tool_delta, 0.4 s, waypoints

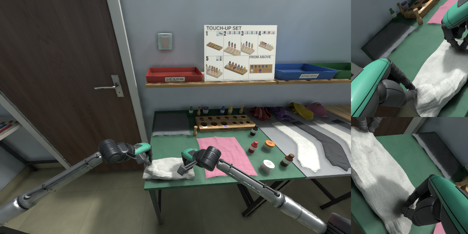R 57 541 323, -1 100 -1, -45 0 90, 0, tips 15 40 124, 17 54 126, 6 44 73, -10 40 64, -21 39 58. L -123 499 324, 18 98 -4, -40 4 -92, 0, tips 15 -39 125, 17 -52 126, 6 -45 63, -10 -41 57, -21 -40 52. Base. Head 0 28. Camera 1296, 0 59 81, 100 0 0

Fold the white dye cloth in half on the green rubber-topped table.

R499500502500500500500t500500500i500501500m500500500r500500500l500500500 L508514488504500494500t501481493i503517494m500500500r500499499l500499499 B500500500
